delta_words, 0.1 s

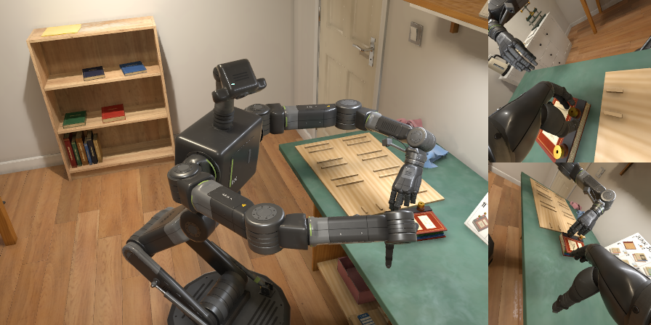R 351 841 921, 7 99 15, 39 -17 91, 96, tips 15 -12 123, 21 106 124, 4 106 125, -13 107 122, -28 104 102. L 446 893 1168, 0 100 -1, 57 0 82, 28, tips 15 -25 124, 24 -68 125, 6 -68 125, -10 -40 66, -21 -39 60. Base. Camera 955, -3 51 86, 100 6 0

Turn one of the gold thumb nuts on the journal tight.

R right 0t510506501i500504499m500502500r500500500l500500500 L right 0 close 1t500499499i500499500m500500500r500499499l500500500 B500500500
